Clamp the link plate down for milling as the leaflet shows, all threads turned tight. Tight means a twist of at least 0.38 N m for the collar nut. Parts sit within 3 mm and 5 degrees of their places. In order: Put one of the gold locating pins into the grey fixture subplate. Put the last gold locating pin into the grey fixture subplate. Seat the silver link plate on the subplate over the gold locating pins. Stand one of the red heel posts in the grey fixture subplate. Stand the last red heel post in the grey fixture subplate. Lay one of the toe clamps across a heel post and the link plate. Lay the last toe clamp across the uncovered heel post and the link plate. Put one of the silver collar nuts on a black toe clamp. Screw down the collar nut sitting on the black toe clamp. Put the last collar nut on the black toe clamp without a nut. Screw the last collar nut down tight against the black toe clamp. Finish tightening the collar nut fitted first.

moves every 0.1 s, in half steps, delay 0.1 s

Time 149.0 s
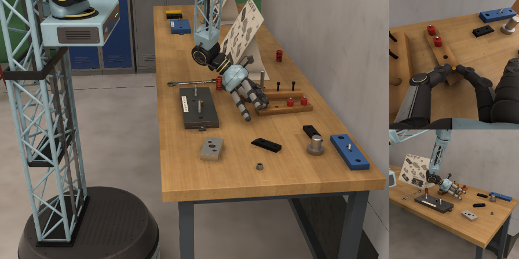C527 R558678654574561473468497405006t500483676i530620661m500513678r470620661e499529628

R500498500t500531482i500494505m500454468r500494505
R500486500t500531482i500494505m500453468r500494504
R500472500t500530483i500493505r500496503
R497458500500502500500i500494504r500496503
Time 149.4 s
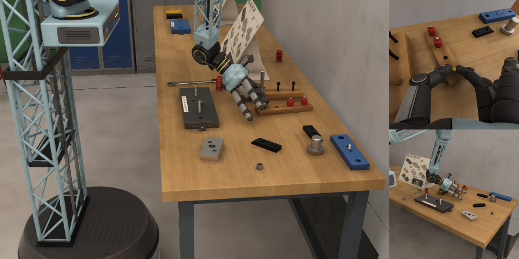C527 R558675654574561473468497405004t500485675i530613667m500512678r470611668e498527629

R493448501501504501500i500496503r500494504
R476436506504514504500i500495503r500497502
R456428512504526507500
R434432521505534509500i500498501r500499500
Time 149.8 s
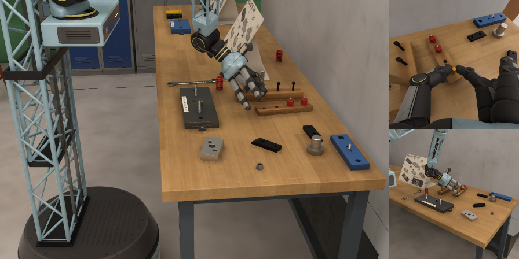C527 R553663655570564467459498409004t500485675i530606671m500512678r470607671e492513632

R419446525505538509500i500497501
R407462525503540509500i500496502r500498501e488460542
R403472526501540507500r500495503e499478542
R402484527500540506500i500495503r500494503
